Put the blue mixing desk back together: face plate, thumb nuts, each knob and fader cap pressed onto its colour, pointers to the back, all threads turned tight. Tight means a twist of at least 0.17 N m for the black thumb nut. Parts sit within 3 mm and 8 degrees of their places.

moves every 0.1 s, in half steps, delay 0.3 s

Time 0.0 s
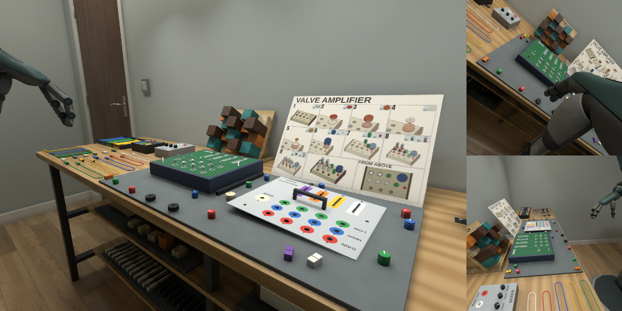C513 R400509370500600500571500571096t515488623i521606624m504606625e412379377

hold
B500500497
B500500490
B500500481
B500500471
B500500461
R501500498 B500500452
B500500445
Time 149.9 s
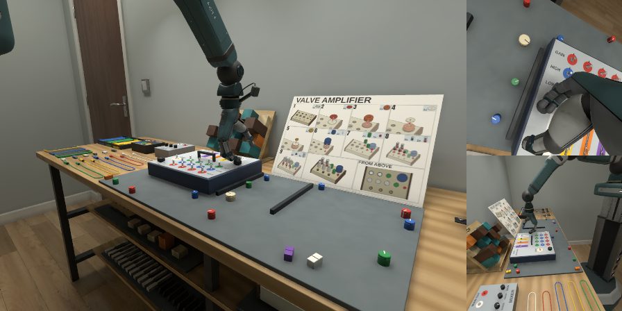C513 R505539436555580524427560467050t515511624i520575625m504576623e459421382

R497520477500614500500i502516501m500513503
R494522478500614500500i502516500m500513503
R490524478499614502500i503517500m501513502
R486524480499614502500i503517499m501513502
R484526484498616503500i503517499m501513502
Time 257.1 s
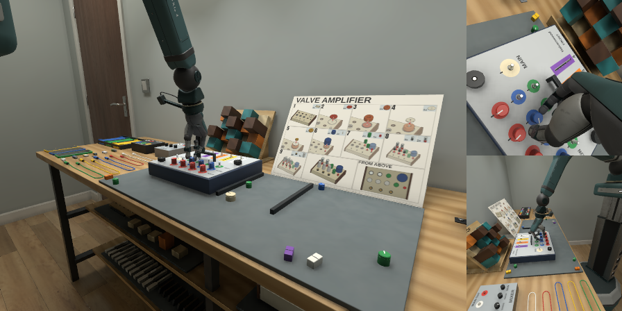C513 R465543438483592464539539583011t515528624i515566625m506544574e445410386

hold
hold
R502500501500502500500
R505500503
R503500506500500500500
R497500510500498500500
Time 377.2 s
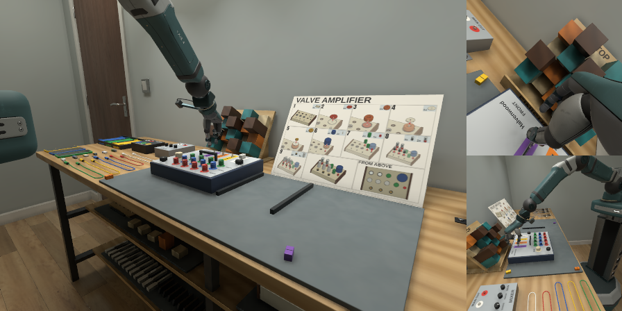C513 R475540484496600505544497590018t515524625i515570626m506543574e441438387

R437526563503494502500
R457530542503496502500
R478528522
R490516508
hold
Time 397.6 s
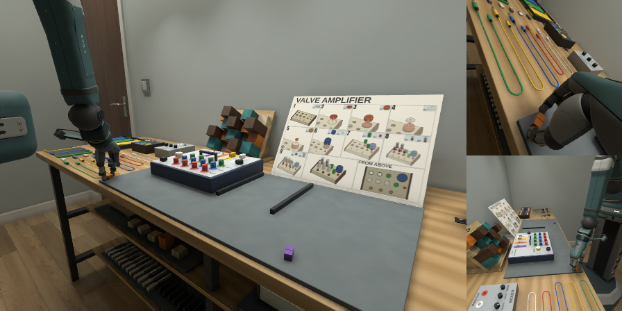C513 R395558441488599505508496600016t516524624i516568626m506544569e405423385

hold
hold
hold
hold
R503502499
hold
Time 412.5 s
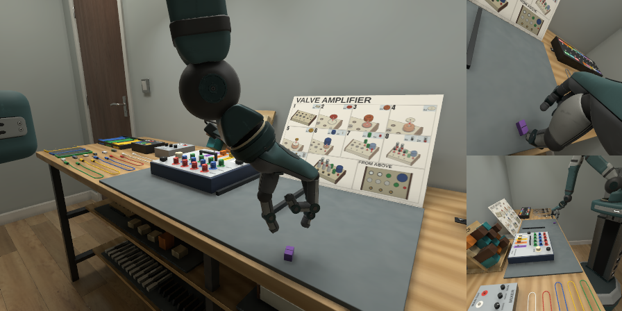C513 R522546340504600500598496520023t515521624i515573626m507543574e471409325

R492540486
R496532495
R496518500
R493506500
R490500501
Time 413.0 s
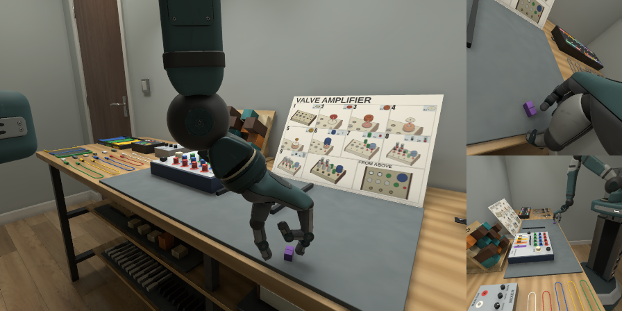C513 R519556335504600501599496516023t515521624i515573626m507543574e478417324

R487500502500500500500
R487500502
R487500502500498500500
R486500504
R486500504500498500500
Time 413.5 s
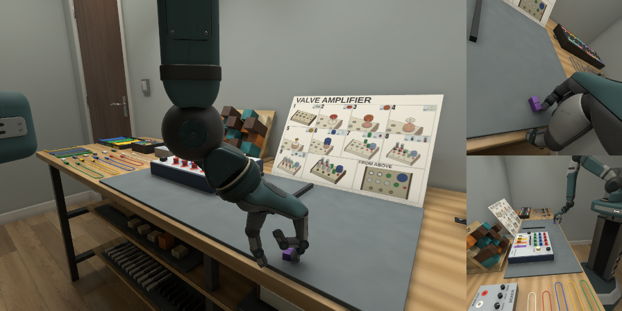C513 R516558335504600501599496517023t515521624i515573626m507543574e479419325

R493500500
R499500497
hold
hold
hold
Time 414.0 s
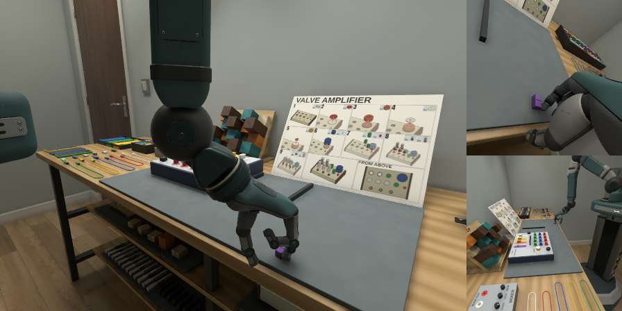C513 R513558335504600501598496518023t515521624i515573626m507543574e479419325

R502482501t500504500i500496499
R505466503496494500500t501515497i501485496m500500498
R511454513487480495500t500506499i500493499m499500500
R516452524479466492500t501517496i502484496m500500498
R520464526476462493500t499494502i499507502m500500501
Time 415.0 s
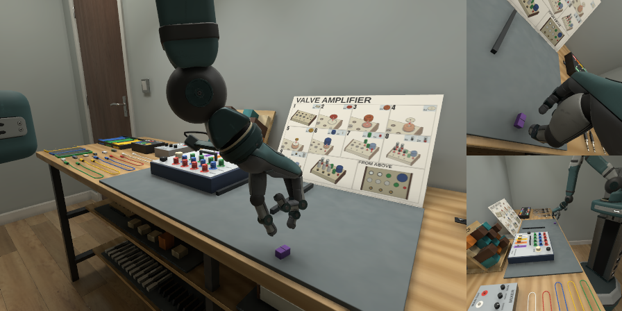C513 R519547340513598484588496547015t515526624i515569625m506543574e471410328

hold
hold
R499512502496492495500
R500524504491484492500
R500532504486482492500
R498534503488482493500
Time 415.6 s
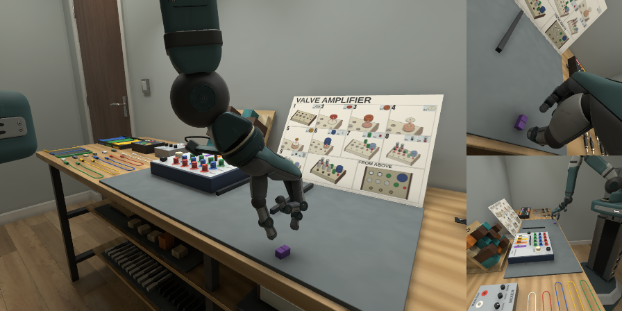C513 R519549340514597482587496550017t515524625i515570625m506543574e473412328

R498532503493490496500
R499526502
R500514500
hold
R500500500
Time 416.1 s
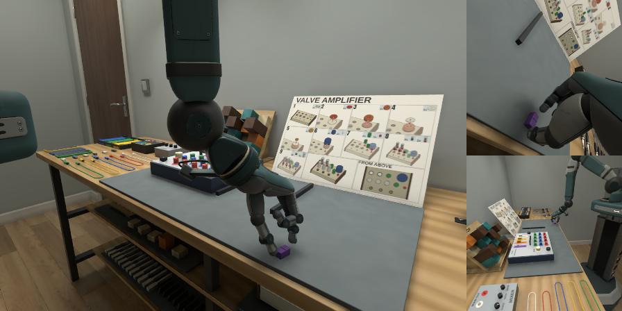C513 R519557341522595476579497561017t515524625i515570625m506543574e479420331

hold
Rt501507500i500496500
hold
Ri500496500
Rt500506500i500496500
Rt500501500i500499500
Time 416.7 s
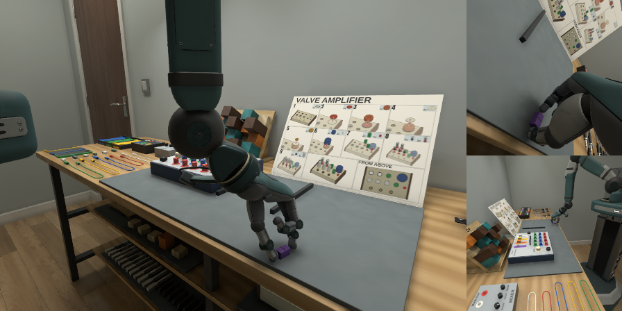C513 R519558341522595476579497561014t515526625i515569625m506543574e479420331

Rt500504498i500496499m500500499
Rm500500497
R501502498507508504500t500506499i500495499
R504502498514520508500m500500497
R505500496522534513500m500500497
R505502496530544515500t502505499
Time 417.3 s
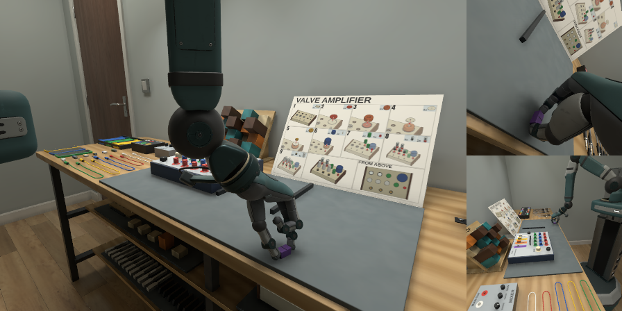C513 R519558341522595476579497561009t515530624i515566625m506543573e479420331

R503502495534548513500
R501502494535548511500
R501504494534548509500
R499504495535546504500
R499504495530538501500
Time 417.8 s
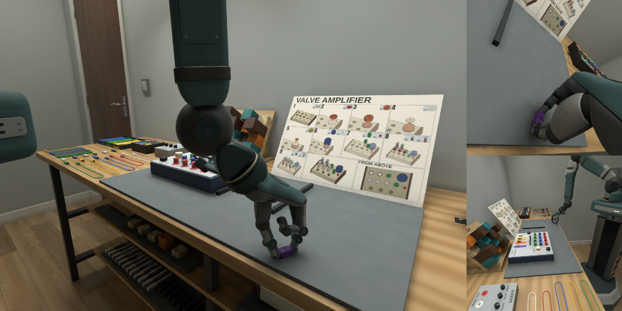C513 R520558341505600497596496528009t513531625i515566625m507543569e479419328

R499504495522528502500
R499504497512516500500
hold
hold
Rt502503499i501496499
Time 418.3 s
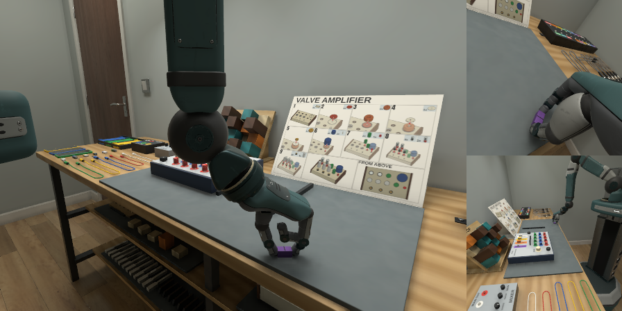C513 R520558340505598521600496493008t514531624i515566625m507543569e480421326

Rt500501500i500499500
Rt500499500i500501500
Rt500497500i500503500
Rt500495500i500504500
hold
Rt500495501
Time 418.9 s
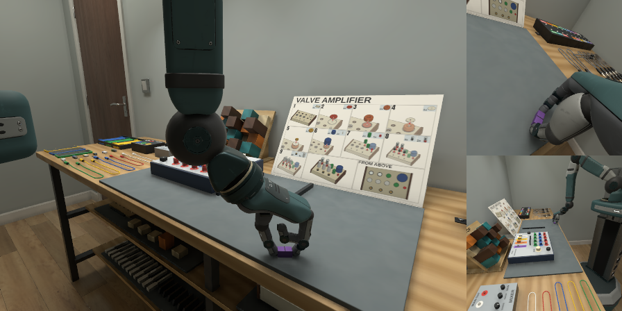C513 R520558340506598521600496492009t514531624i515567626m507543569e481421326

Rt500494501i500499500
Ri500499500
R497502501497496501500t500493501
R497502501495494501500t500493501
Rt500493501
R499502502497498501500
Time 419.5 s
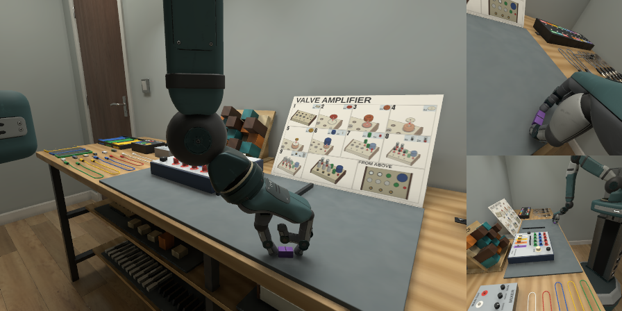C513 R520558340506598521600496492012t514529624i515570626m507543569e480421326

Rt499494501
Rt499494501
Rt499494501
hold
R497500501
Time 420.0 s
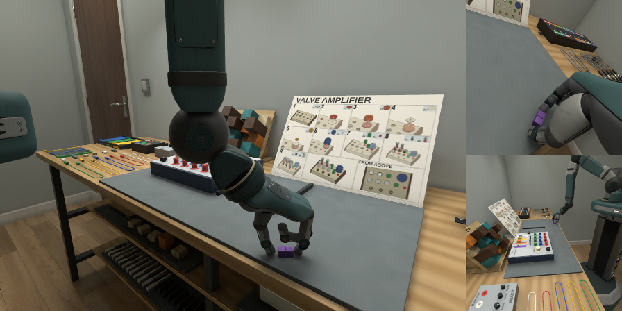C513 R520558340504598519600497495017t514525625i515570626m507543569e480421326

R497484501
R500464500
R503450499497496498500t501500500m500500502
R504450500494492499500t501503499
R504472500495494501500m500500504
R503496502497496501500m500500502
Rm500500502
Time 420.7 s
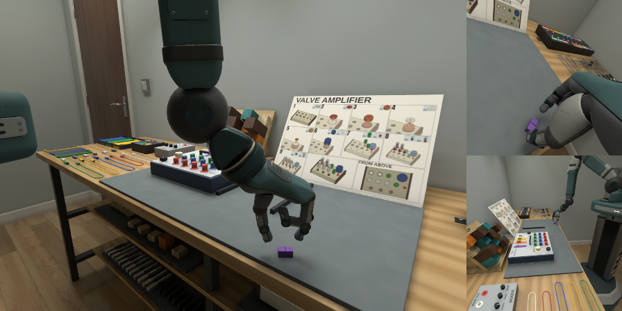C513 R520550340504598518600496497021t514521625i515570626m507543570e476415326

R500504500m500500502
hold
R500500500
R500502500
R501520498504504500500
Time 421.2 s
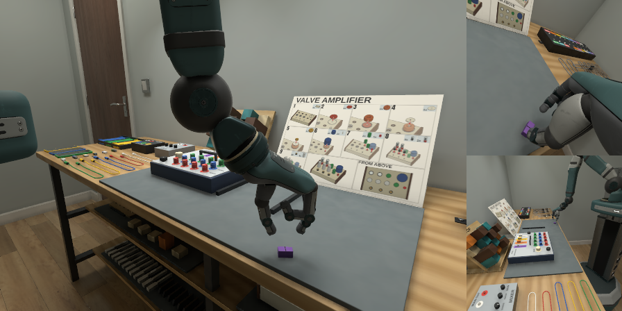C513 R520549340504599516600496500018t515524624i515570626m507543574e473412325

R501540498507508500500
R501548498504506500500
R501540498503504499500
R498522499
hold
R500502500
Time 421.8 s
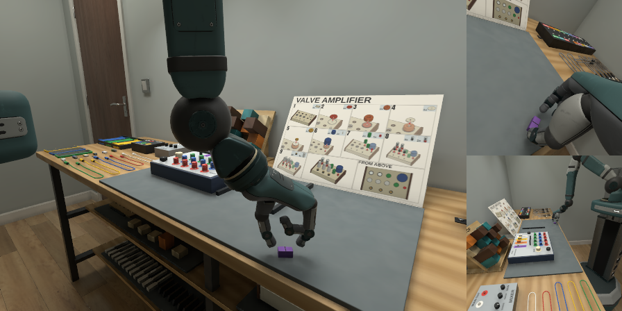C513 R521556340504598518600496496018t515524624i515570626m507543574e479418326

hold
Rt500504501i500494500
Rt500504500
Rt500505500i500493500
Rt500507500i500493500
Ri501493500
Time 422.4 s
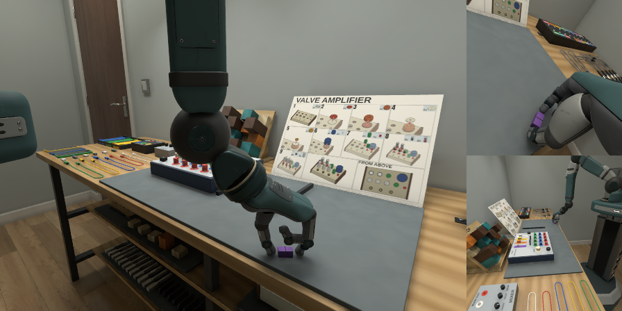C513 R520558340505598519600496495016t515524625i515568626m507543574e480421326

R502504501500500500500i501493500
Rt501506498i501495498
Rt501510497i501492497m500501498
Rt501511497i501492497m500500497
Rt501512497i501491497m500500497
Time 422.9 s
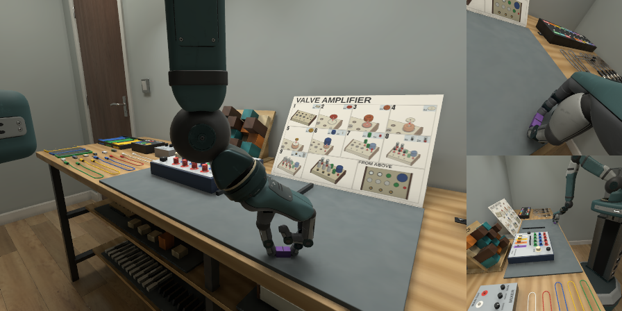C513 R520558340504598519600497495011t515526626i515561627m507543574e480420326

Ri501492498m500500497
Rm500500497
hold
Rm500500497
hold
Rm500500497
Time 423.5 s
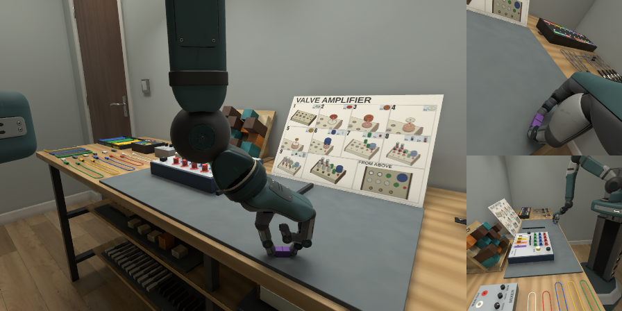C513 R520558340504598519600497495011t515526625i515560626m507544570e480421326

hold
Rm500500497
R503498499
R502480501
R499458506500498500500t501510498m500501498
R493440524500494500500t502507499i501495498m500501500
R486434543500488500500m500500502
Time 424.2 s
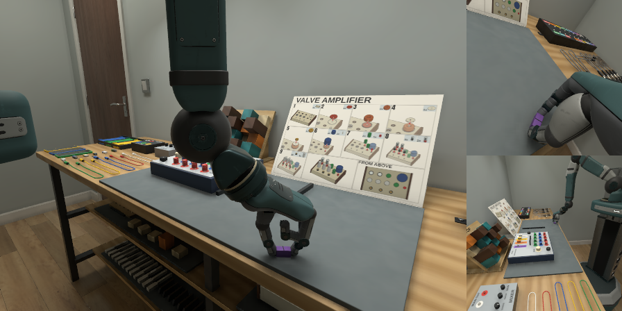C513 R520558340504598519600497495011t515526625i515561626m507544564e480420326

R479446571500482500500t501507499m499500503
R473464593500476500500m499499503
R469480607500472500500
R466490612500472500500t500508498i501492498m500500501
R465494614500472500500t500509498
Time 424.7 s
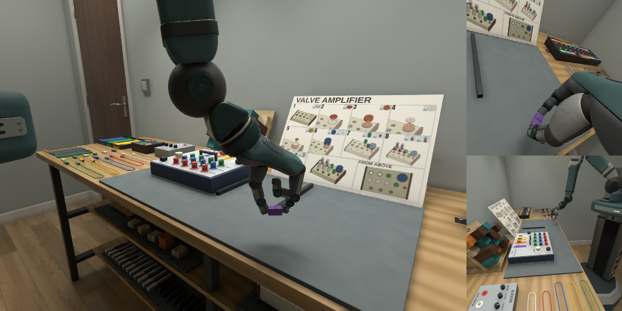C513 R516543354502598519600496508011t516527625i516562626m506544566e467407332

R465496614500472500500i501491498m500501499
R465496614502474501500t501510498i502490497m500501498
R464496616502474501500i501489497m500501497
R464496616500474500500
R464496616500476500500i501490497m500500498
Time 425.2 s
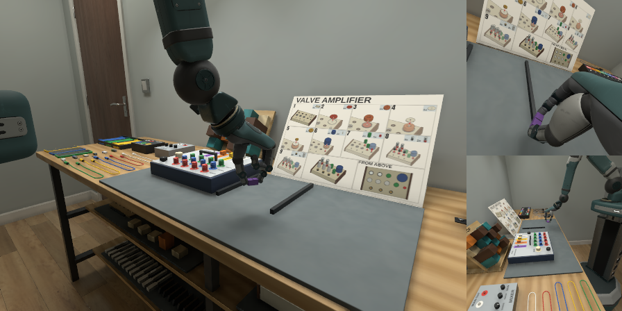C513 R509541380497598519595497531011t515527625i515562626m506544566e462407342

R463494615503476499500
R463496615503478499500
R464496613502478501500
R464494613500480500500
R464494613500480500500
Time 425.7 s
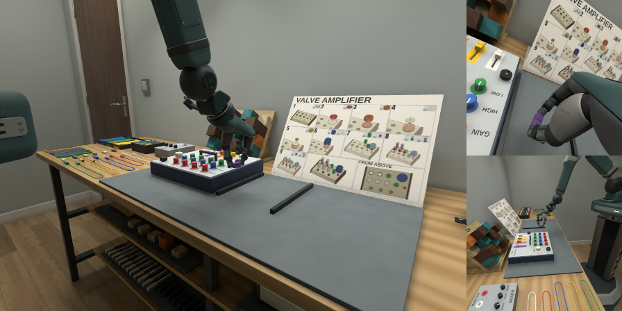C513 R500539410493598518585496552011t515527625i515561626m506545563e455409355

R464496613502482501500
R465496611502484501500
R465496611503484499500
R465496611503484499500
R464498609500486500500
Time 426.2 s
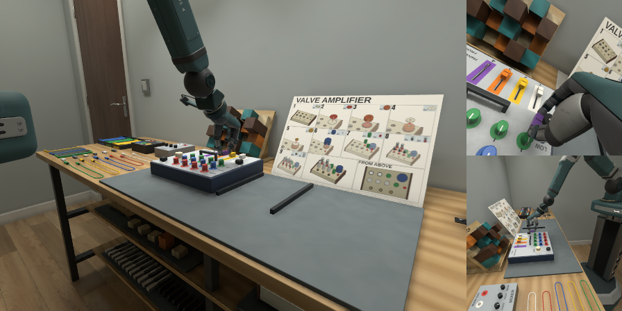C513 R491538440489598516574497567011t515527625i515561626m506545563e449415367

R467504604500486500500
R470512591503488499500
R480520562
R491524532502498501500
R496516511t500509498i501491498
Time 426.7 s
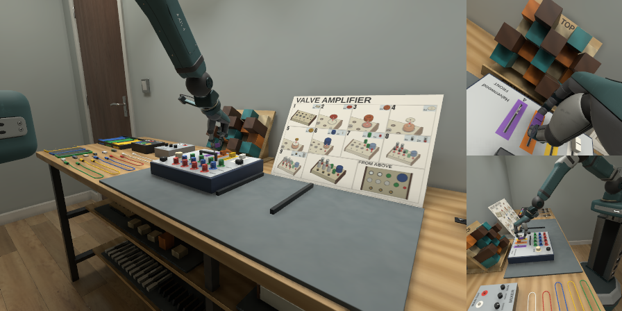C513 R482538468488598514564497576011t515527625i515561626m506545563e445425378

R498506503t500507498i501494498m500500501
R500500500501500498500t500506499m500499503
R500500500
Rm500499503
R500502500500500500500
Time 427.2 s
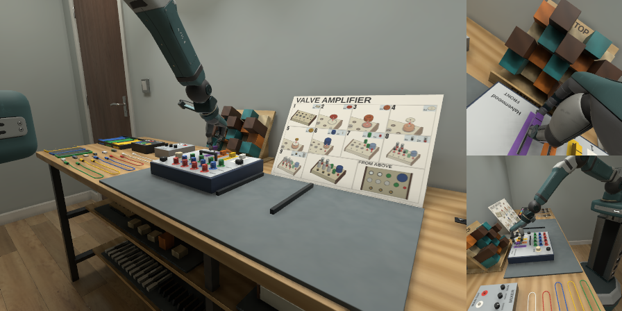C513 R480542475487598515563497578011t515527625i515561626m506545563e444433383

R500504500
R500506500
R500510500
R500510500
R500508500
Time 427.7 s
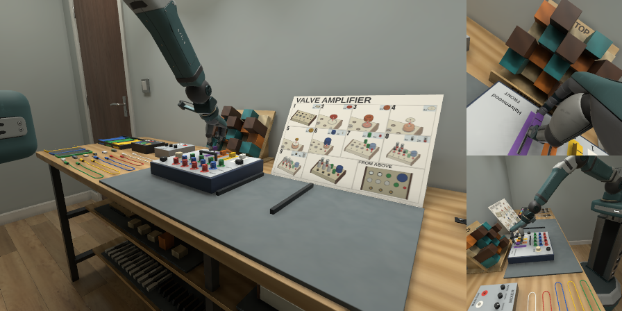C513 R480542475487598515563496578011t515526625i515561626m506543567e444433383

R500506500
hold
hold
hold
Rt500504499i500497499
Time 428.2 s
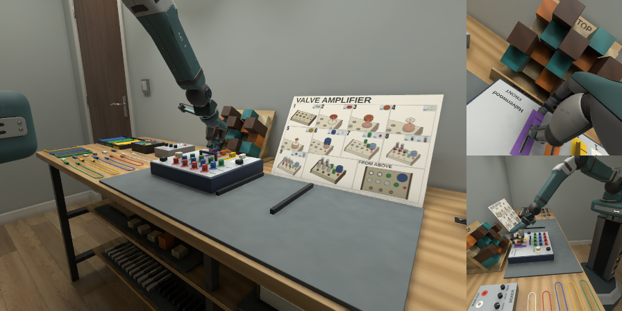C513 R480544475487598515563496578011t515526625i515561626m506543567e444434384

Rt500499500i500499500
Rt500498500i500502500
Rt500496500i500504500
Rt500495500i500508500m500500502
Rt500497500
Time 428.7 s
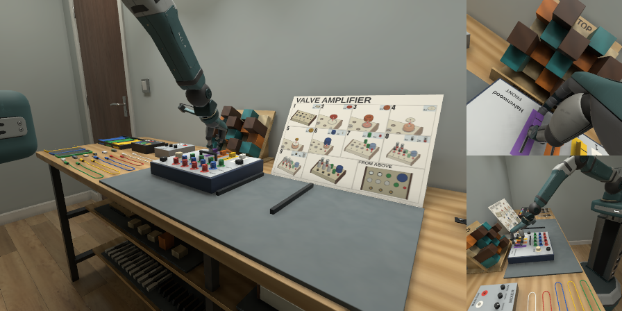C513 R480544475487598515563496578013t515525625i515562626m506543567e444434384

Rt501501500i500504500m500500502
Rm500500502
R500498500m500500502
R500494500m500500502
R500488500m500500502
R500484500m500500502
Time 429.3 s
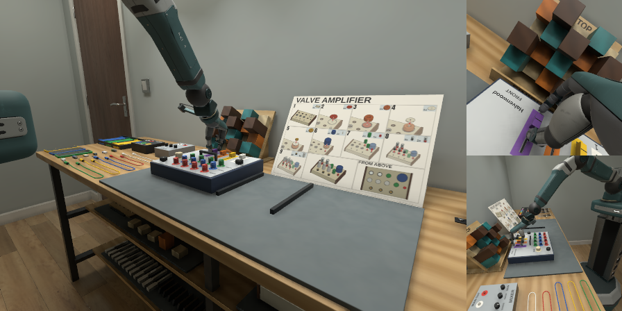C513 R480544475487598515563496578019t515523625i515570626m506543569e444434384

R500486500m500500502
R500490500m500500502
Rm500500502
hold
hold
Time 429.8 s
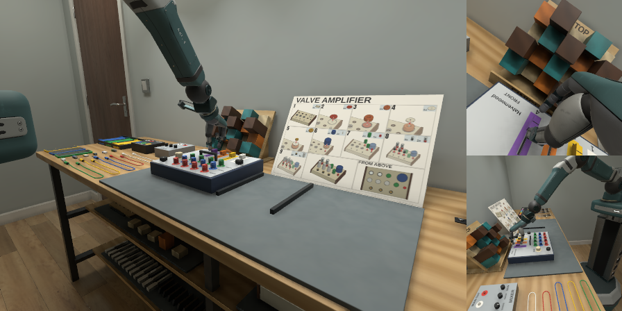C513 R480542475487598515563496578018t515524625i515570626m506543572e444432383

R500500500499496497500t500507500i500494500
R500500500496492495500
R499500502494490494500t500507500i500494500
R497500501493488491500t499507499i500494499
R497500501493486491500t499506500i500494500
